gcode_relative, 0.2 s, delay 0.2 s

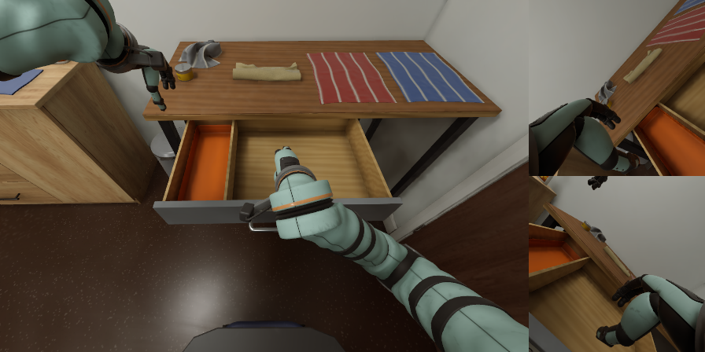R 482 -37 161, 35 0 -94, 94 0 35, 44, tips 12 11 104, 18 67 105, 3 67 105. L 598 202 281, 9 0 -100, -100 0 -9, 52, tips 13 -7 105, 18 -72 105, 3 -71 105. Base. Head 0 39. Camera 210 1 526, 59 0 -81, 0 -100 0

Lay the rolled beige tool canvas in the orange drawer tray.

T1 G91 G1 X27.5 Y-3.6 Z22.4 A0.3 B3.0 C0.1 S51.9
T1 M100 (thumb) 0.0 -1.3 0.0
T1 M100 (index) 0.0 1.3 0.0
T1 M100 (middle) 0.0 1.2 0.0
T2 G91 G1 X3.8 Y-7.2 Z3.0 A0.0 B0.0 C0.0 S53.6
T2 M100 (thumb) -0.4 1.5 0.0
T2 M100 (index) 0.0 -1.1 0.0
T2 M100 (middle) 0.1 -1.0 0.0
